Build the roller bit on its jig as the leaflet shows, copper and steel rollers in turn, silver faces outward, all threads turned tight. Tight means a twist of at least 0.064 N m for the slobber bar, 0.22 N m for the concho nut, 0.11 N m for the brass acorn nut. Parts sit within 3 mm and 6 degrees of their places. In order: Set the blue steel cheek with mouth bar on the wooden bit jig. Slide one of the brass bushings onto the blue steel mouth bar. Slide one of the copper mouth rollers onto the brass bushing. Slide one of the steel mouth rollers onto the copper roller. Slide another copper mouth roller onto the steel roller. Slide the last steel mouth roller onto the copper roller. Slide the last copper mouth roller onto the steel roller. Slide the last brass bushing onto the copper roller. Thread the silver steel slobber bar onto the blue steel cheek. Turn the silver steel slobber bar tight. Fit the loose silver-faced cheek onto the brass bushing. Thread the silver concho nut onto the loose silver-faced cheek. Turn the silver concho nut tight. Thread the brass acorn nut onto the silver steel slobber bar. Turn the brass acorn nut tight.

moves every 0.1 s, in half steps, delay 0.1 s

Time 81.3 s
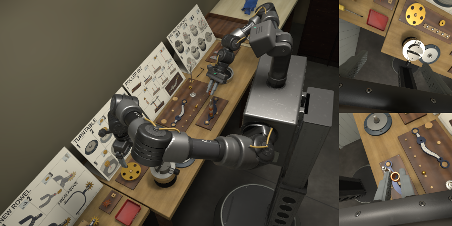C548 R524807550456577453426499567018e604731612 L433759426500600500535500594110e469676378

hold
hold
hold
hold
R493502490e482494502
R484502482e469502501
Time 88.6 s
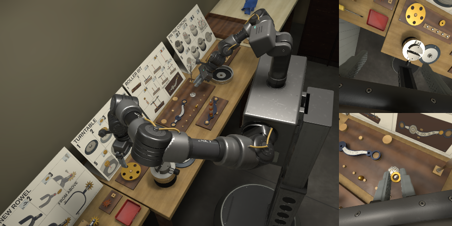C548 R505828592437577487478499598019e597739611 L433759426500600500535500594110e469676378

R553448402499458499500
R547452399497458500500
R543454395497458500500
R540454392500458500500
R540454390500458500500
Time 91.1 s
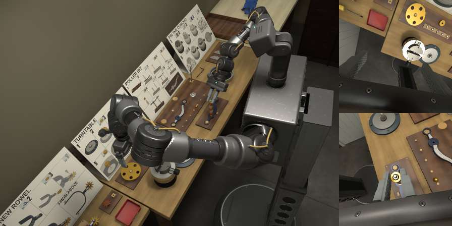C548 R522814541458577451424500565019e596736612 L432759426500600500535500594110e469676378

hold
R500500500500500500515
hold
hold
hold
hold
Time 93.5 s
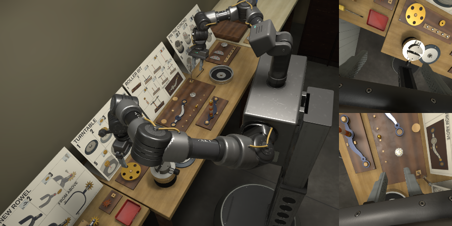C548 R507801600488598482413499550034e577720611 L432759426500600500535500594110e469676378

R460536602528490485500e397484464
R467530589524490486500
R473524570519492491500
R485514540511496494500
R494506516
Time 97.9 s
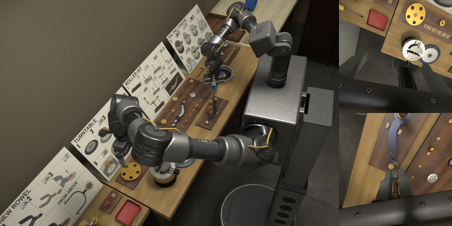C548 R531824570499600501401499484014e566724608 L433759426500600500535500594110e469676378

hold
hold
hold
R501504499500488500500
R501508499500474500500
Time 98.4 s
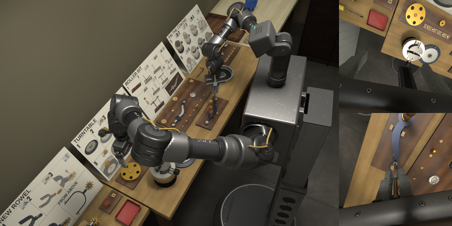C548 R532824569500600500401500483014e567724608 L432759426500600500535500594110e469676378

R499512499500466500500
R497514500500466500500
R500514500500472500500
R500512500501478501500
R500510500
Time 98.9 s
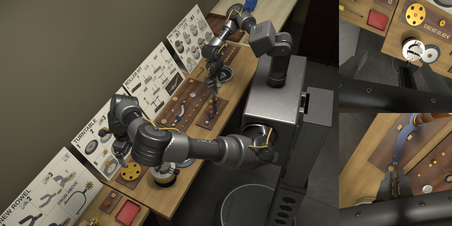C548 R532827569500600500409500459014e566726608 L432759426500600500535500594110e469676378

R500510500500496500500
hold
hold
R500502500
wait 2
R500502500500546500500
R500502500500592500500
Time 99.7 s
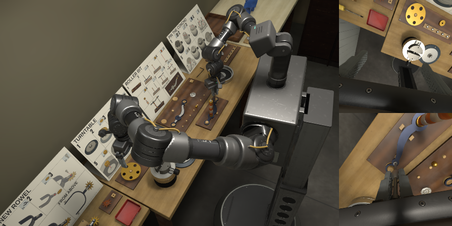C548 R532829569500600500410500456014e566727608 L433759426500600500535500594110e469676378

R500502500500622500500e501502501
R500502500500624500500
R500502500500624500500
R500502500500622500500
R499502499500622500500e499506499
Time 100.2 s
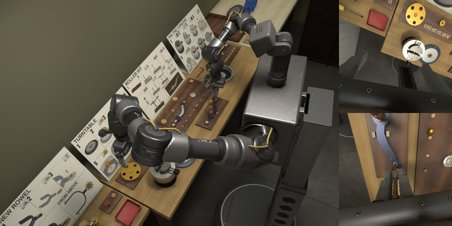C548 R532829569500600500410500544014e566728608 L433759426500600500535500594110e469676378

R499502499500624500500
R499502499500624500500
R499502499500624500500e501502501
R500502500500624500500
R500502500500624500500
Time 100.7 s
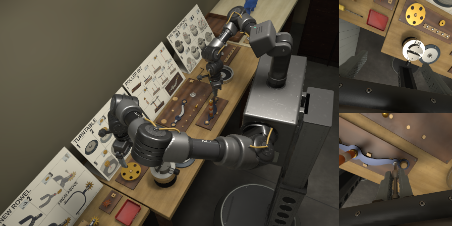C548 R532829569500600500492500600014e567730608 L433759426500600500535500594110e469676378

R500502500500624500500
R500502500500624500500e499502499
R500502500500622500500
R500502500500624500500
R500502500500624500500
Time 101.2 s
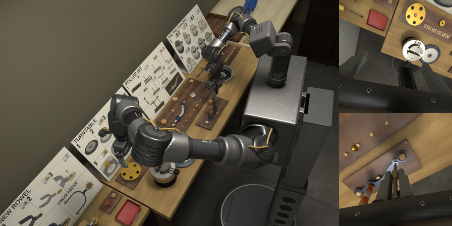C548 R532829569500600500583500556014e568730608 L433759426500600500535500594110e469676378

R500502500500624500500
R500502500500622500500e501506499
R500502500500622500500
R500502500500622500500
R500502500500624500500e500502500
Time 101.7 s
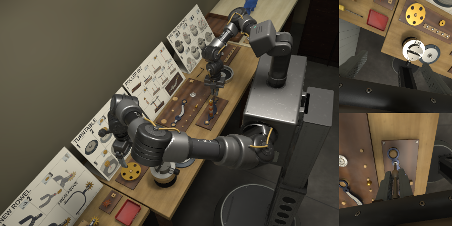C548 R532829569500600500590500457014e569732608 L433759426500600500535500594110e469676378

R500502500500624500500
R500502500500622500500
R500502500500624500500
R500502500500618500500
R500502500500576500500
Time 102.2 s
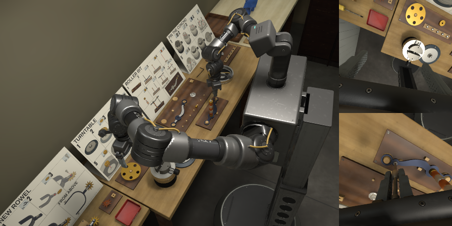C548 R532829569500600500508500400014e569733608 L433759426500600500535500594110e469676378

R500502500500534500500
hold
hold
R500502500500454500510e497494500
R500502500500406500500
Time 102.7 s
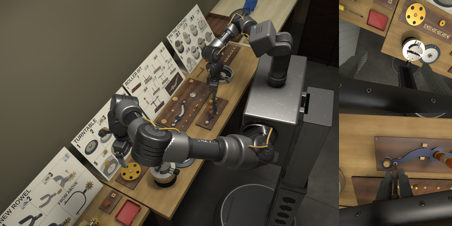C548 R532829569500600500474500403014e570734608 L433759426500600500535500594110e469676378

R500502500500378500500
R500500500500376500500e497494500
R500500500500378500500
R500498500500376500500
R501500499500374500500e496494499
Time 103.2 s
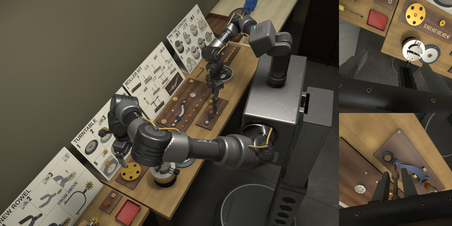C548 R531829569500600500560500420024e569733608 L433759426500600500535500594110e469676377

R503500500500376500500
R500500500500378500500
R499500501500378500500
R500500500500376500500e494490500
R500500500500376500500
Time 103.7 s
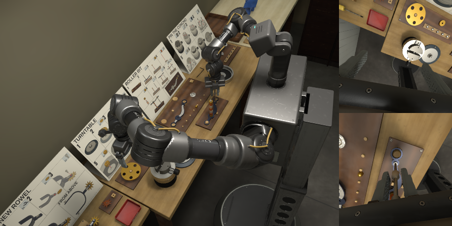C548 R531829569500600500599500512024e568732608 L432759426500600500535500594110e469676378

R500500500500378500500
R501500499500376500500
R501500499500376500500
R500500500500376500500e499494501
R500500500500376500500
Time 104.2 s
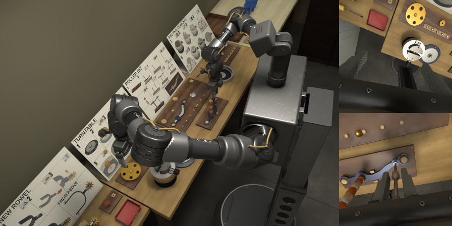C548 R532829569501600500539500592024e567731608 L432759426500600500535500594110e469676377

R500500500500378500500
R500500500500378500500e497494500
R500500500500378500500
R500498500499376501500
R500498500499378501500e501494499
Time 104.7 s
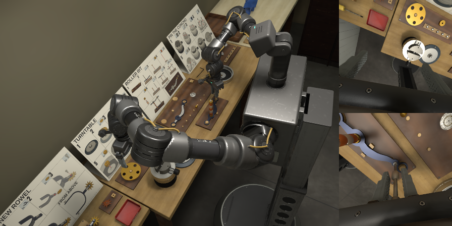C548 R532830569500600501440500580024e566730608 L432759426500600500535500594110e469676377

R500500500500376500500
R500500500500392500476
R500502500500468500500
R500500500500558500500e499496501
R500500500500610500500
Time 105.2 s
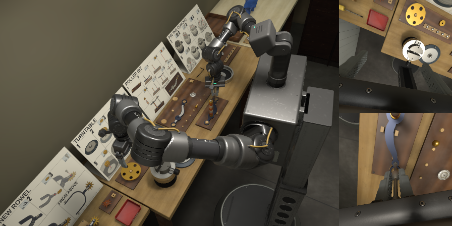C548 R532829569500600500400500509014e567729608 L432759426500600500535500594110e469676378

R500500500500622500500
R500500500500624500500
R500500500500622500500
R500500500500622500500e501500501
R500500500500624500500
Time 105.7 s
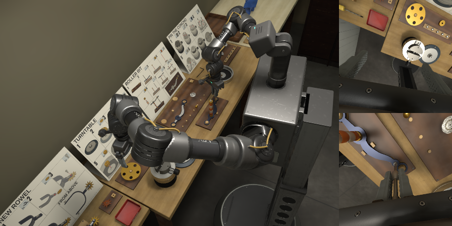C548 R532829569500600500452500588014e567730608 L432759426500600500535500594110e469676378

R500500500500624500500
R500500500500624500500
R500500500500624500500
R501500499500624500500e501500501
R501500499500624500500
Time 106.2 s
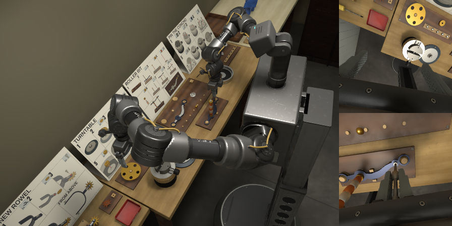C548 R532830569500600500553500585014e568731608 L433759426500600500535500594110e469676378

R500500500500624500500
R500498500500622500500
R500498500500624500500
R501498499500624500500e504502501
R500498500500624500500
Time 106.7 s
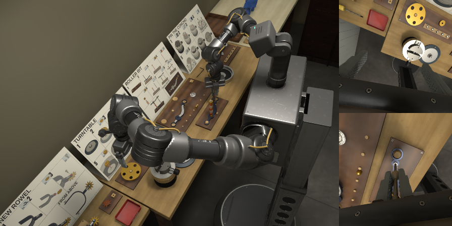C548 R532830569500600500600500498014e568732608 L432759426500600500535500594110e469676378

R500498500500624500500
R500498500500624500500e503504500
R500498500500624500500
R499498499500624500500
R500498500500624500500e500500500
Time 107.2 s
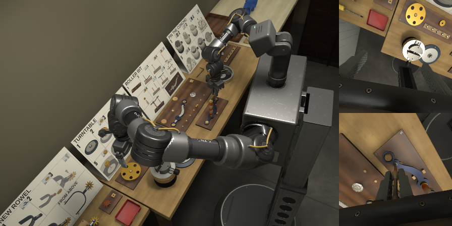C548 R532830569500600500548500412014e569733608 L432759426500600500535500594110e469676377

R500498500500616500500
R500498500500576500500
R500498500500532500500
hold
hold
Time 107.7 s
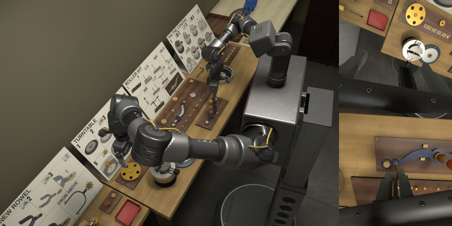C548 R532830569500600500474500403014e569734608 L432759426500600500535500594110e469676378

hold
hold
hold
R499496499
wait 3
R501498499500454500510
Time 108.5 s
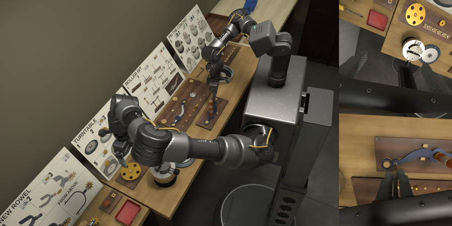C548 R532830569500600500474500403014e569734608 L433759426500600500535500594110e469676378

R501498499499408501500
R501498499499380501500e500492500
R500500500500378500500
R500500500500376500500
R500500500500378500500
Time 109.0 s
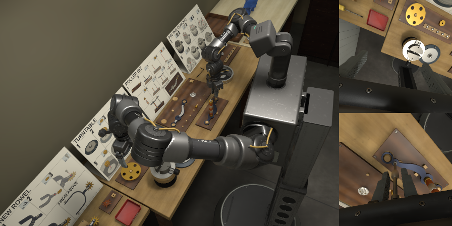C548 R531829569500600500552500415024e569733608 L433759426500600500535500594110e469676378

R500500500500376500500e499494501
R500500500500376500500
R501500499500378500500
R503498500500378500500e497492500
R500498500500376500500
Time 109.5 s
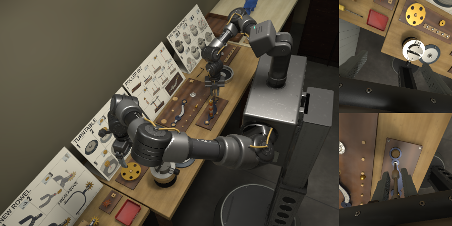C548 R532829569500600500600500502024e568732608 L433759426500600500535500594110e469676378

R499498501500376500500
R500500500500376500500
R500500500500376500500e497494500
R501500499500378500500
R500500500499376501500
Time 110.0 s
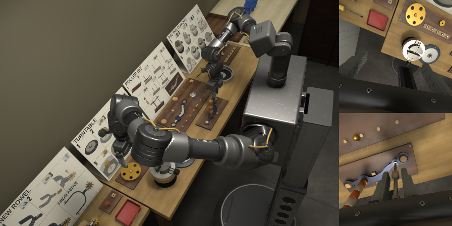C548 R532829569501600500549499587024e567731608 L432759426500600500535500594110e469676378

R500500500500376500500e500492503
R500500500500376500500
R500500500500378500500
R501500499500376500500e496492499
R500500500500378500500
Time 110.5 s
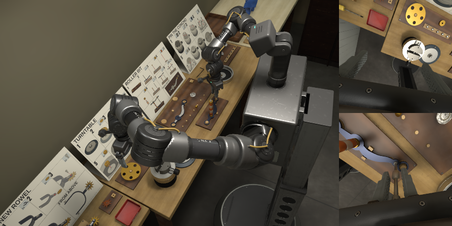C548 R532829569500600500449500586024e567730608 L432759426500600500535500594110e469676377

R500498500500376500500
R501500501500376500500
R500500500500392500476
R500500500500470500500e497494500
R500500500500556500500
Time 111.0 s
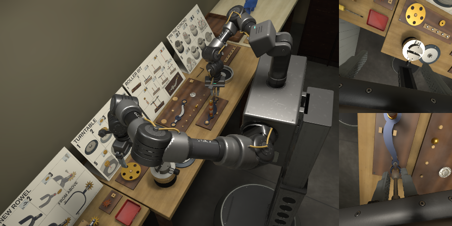C548 R532829569500600500400500507024e567729608 L433759426500600500535500594110e469676378

R500500500500610500500
R500500500500622500500
R500500500500624500500
R500500500500624500500e500502500
R500500500500624500500
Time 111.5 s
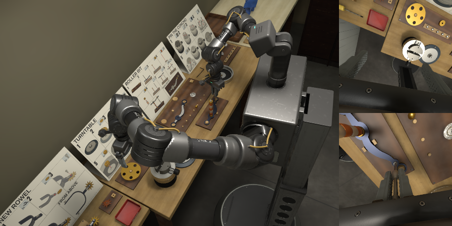C548 R532829569500600500444500583014e567730608 L432759426500600500535500594110e469676378

R501500499500624500500
R501500499500622500500
R500498500500622500500e504504501
R500498500500624500500
R500498500500624500500e499498499
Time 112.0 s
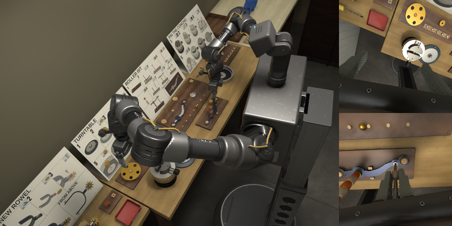C548 R532829569501600500543500590014e567731608 L432759426500600500535500594110e469676378

R501498499500622500500
R500498497500622500500
R499498499500622500500
R499498499500624500500
R500498500500624500500e503502500
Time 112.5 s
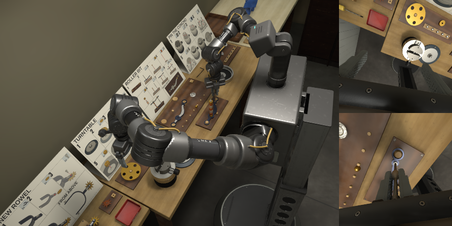C548 R532829569500600500600500508014e568732608 L432759426500600500535500594110e469676378

R500498500500624500500
R500498500500624500500
R500498500500622500500e501504499
R500498500500624500500
R500498500500624500500
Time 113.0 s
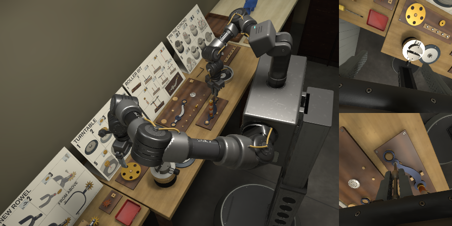C548 R532829569500600499548500412014e569733609 L432759426500600500535500594110e469676378

R500498500500624500500e501504499
R501498499500614500500
R500498500500576500500
R501498499500534500500
hold
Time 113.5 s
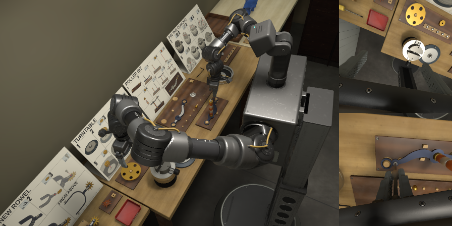C548 R532829569500600500475500403014e570734609 L432759426500600500535500594110e469676377

hold
hold
R500498500500454500510
R500498500500406500500e494494497
R500498500500380500500
R501498499500378500500
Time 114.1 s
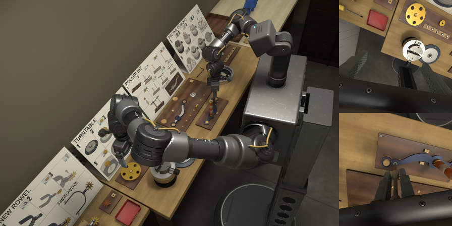C548 R532829569500600500502500400024e570734609 L432759426500600500535500594110e469676377

R500500500500378500500e491490497
R500500500500374500500
R499500501500376500500
R500500500500376500500
R500500500500378500500
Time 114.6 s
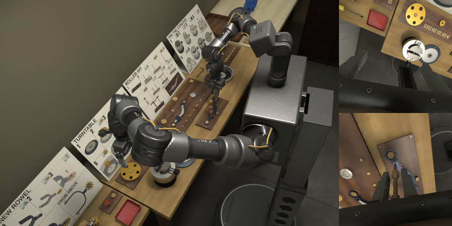C548 R532829569500600499588500452024e569732608 L432759426500600500535500594110e469676378

R501500499500378500500e491492497
R501500499501378501500
R500498500501376501500
R500498500500376500500
R500500500500376500500
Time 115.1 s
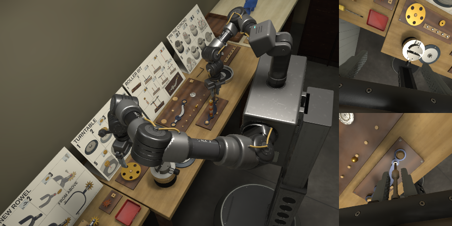C548 R532829569500600500586500551024e568731608 L432759426500600500535500594110e469676378

R500500500500376500500e496494499
R500500500500376500500
R500498500500378500500
R500500500500376500500e499492501
R500500500500378500500
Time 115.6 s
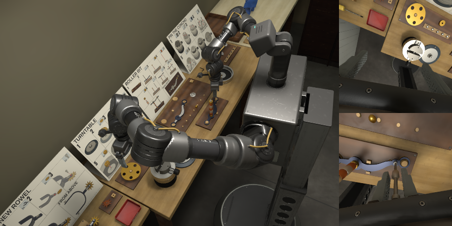C548 R532829569500600500498500600024e567730608 L432759426500600500535500594110e469676378

R500500500500378500500
R500500500500378500500
R500500500500376500500e497492500
R500500500500376500500
R500498500500392500476
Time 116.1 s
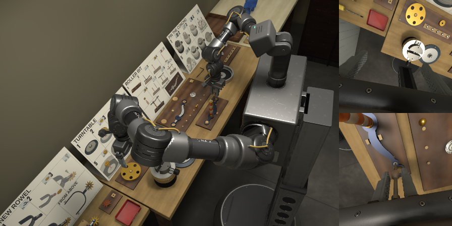C548 R532829569500600500413500548024e567729608 L433759426500600500535500594110e469676378

R501500499500468500500
R500500500500556500500
R500500500500610500500e500504500
R500500500500622500500
R500500500500624500500
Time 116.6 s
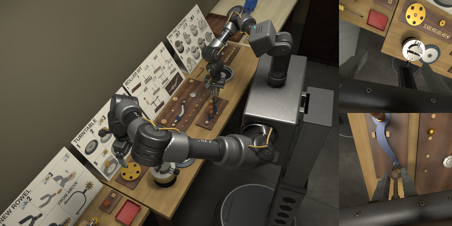C548 R532829569500600500410500544024e567729608 L433759426500600500535500594110e469676377

R500500500500624500500e500502500
R500500500500624500500
R501500499500622500500
R501500499500624500500
R501500499500624500500e501500501
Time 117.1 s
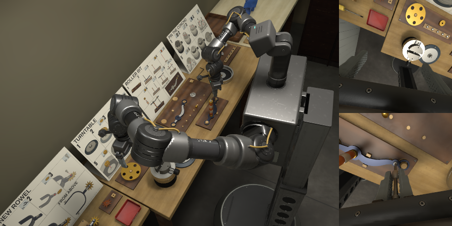C548 R532829569500600500492500600014e567730608 L432759426500600500535500594110e469676378

R500500500500624500500
R500500500500624500500
R500500500500624500500
R500498500500624500500
R500498500500624500500e503504500
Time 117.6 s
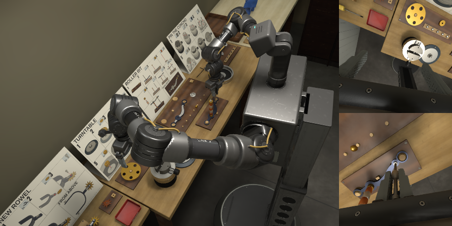C548 R532829569500600500582500557014e568731608 L432759426500600500535500594110e469676378

R500498497500622500500
R500498497500622500500e500500500
R499498499500624500500
R500498500500624500500
R500498500500622500500e503502500
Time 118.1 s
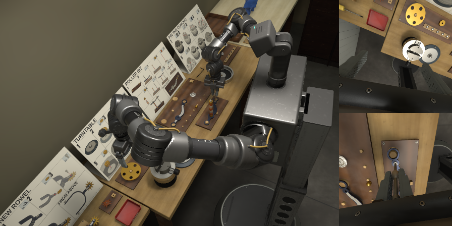C548 R532829569500600500590500457014e569732608 L433759426500600500535500594110e469676378

R500498500500624500500
R500498500500624500500
R500498500500622500500
R500498500500616500500e500498500
R500498500500578500500
